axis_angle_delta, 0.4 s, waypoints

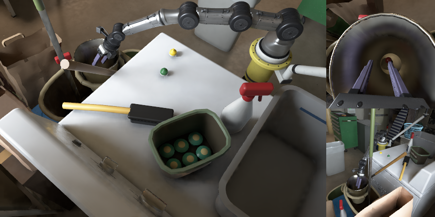R 742 -157 700, 48 -11 -87, -75 -57 -34, 42. Camera 591 666 1637, -11 -49 -86, -99 13 5

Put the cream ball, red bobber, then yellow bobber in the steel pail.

position: -1.7 2.2 8.0; rotation: 0.19 0.37 -0.91 0.6; gripper: 5.0
